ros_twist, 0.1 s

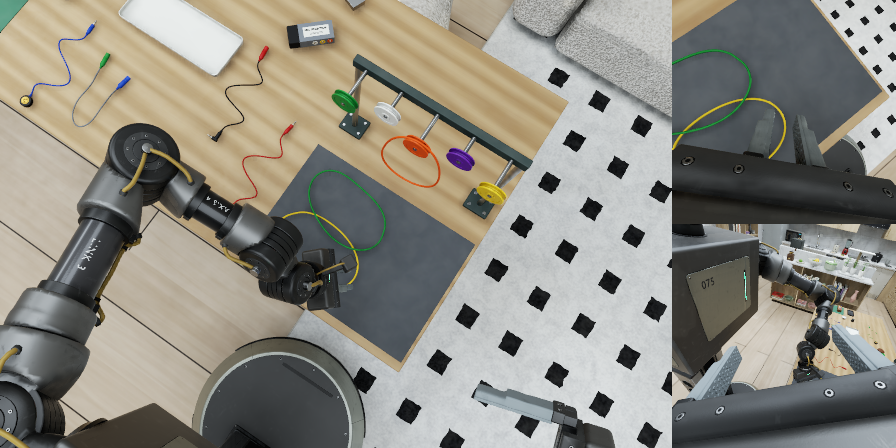R 341 -182 583, -27 92 -29, 86 36 36, 110. L 459 46 95, 34 -36 -87, -77 -63 -5, 24. Camera 367 4 1166, 16 11 -98, 54 -84 0

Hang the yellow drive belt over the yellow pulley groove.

right_twist: {linear: {x: 0.000, y: 0.000, z: 0.000}, angular: {x: 0.00, y: 0.00, z: 0.00}}
right_gripper: {position: 0.110}
left_twist: {linear: {x: -0.020, y: -0.003, z: -0.147}, angular: {x: -0.04, y: 0.06, z: 0.25}}
left_gripper: {position: 0.026}
